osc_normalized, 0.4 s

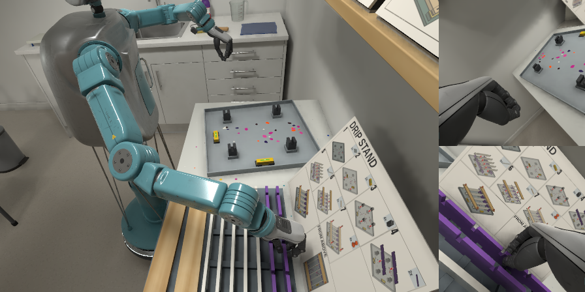R 453 -689 51, 1 -1 -100, 96 -26 1, 3, tips 15 38 125, 21 55 125, 4 56 127. L 483 159 212, 0 0 -100, -95 32 0, 0, tips 14 -42 123, 21 -50 125, 4 -49 124. Base. Camera 282 -989 675, 9 76 -65, 98 -19 -8

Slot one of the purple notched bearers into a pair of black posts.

[-0.001, -0.001, 0.064, 0.000, 0.000, 0.000, 1.00, 0.000, 0.000, 0.000, 0.000, 0.000, 0.000, 0.000, 0.000, 0.000, 0.000, 0.000, 0.000, 0.000, 0.000, 0.000, 1.00, 0.000, 0.000, 0.000, 0.000, 0.000, 0.000, 0.000, 0.000, 0.000, 0.000, 0.000, 0.000]
